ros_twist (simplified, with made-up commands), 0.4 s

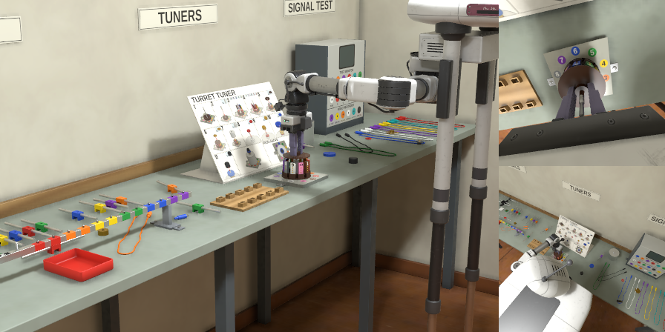R 548 303 95, 0 0 -100, 0 -100 0, 23. Base. Camera -793 2336 659, 58 -78 -24, -80 -60 -1

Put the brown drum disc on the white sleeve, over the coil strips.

twist: {linear: {x: 0.000, y: 0.000, z: -0.027}, angular: {x: 0.00, y: 0.00, z: 0.00}}
gripper: {position: 0.035}
cmd_vel: {linear: {x: 0.000, y: 0.000}, angular: {z: 0.000}}
